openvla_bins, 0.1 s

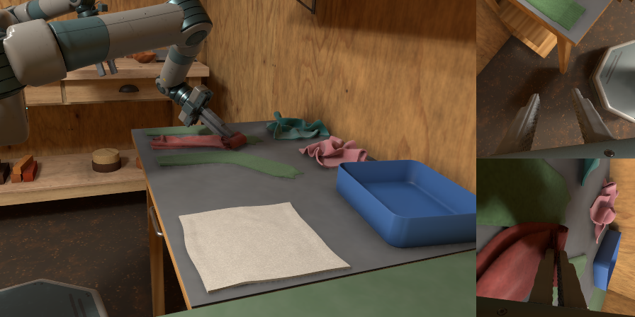R -30 -69 1235, 72 67 -20, 48 -69 -54, 7. L -455 -305 1426, 28 94 20, -42 30 -86, 48. Base. Camera 1203, 3 -94 -35

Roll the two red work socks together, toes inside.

127 127 128 128 127 128 76 128 128 128 128 128 128 96 128 128 128
